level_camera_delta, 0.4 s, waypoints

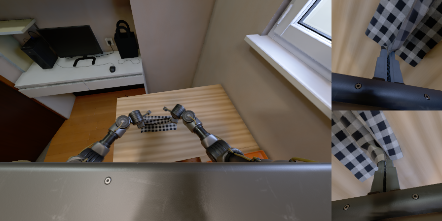R 65 776 413, -5 95 30, 24 -28 93, 2. L -191 778 380, -7 94 33, 37 33 -87, 2. Base. Head 0 58. Camera 844, 0 85 53, 100 0 0

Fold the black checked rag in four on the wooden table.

R496459550500528510502 L500460541505476491502 B500500500
